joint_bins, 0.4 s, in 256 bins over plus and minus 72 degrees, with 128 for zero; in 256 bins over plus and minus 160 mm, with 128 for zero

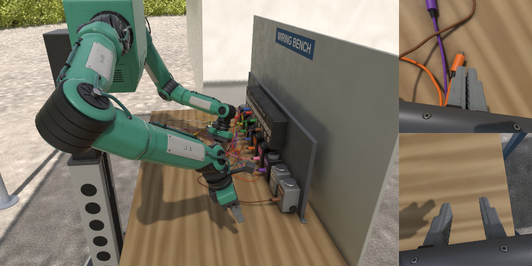R joints 18 82 -61 117 33 -41 59, 430 -454 174, 42 0 -91, 0 -100 0, 36. L joints 20 22 -49 89 54 -87 -90, 424 71 68, -29 -30 -91, -73 69 0, 2. Torso joints 904. Base. Camera 280 -1105 755, 6 90 -44, 100 -7 -2

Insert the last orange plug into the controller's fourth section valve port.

128 128 128 128 128 128 128 84 128 128 128 127 128 128 128 14 128 128 128 128
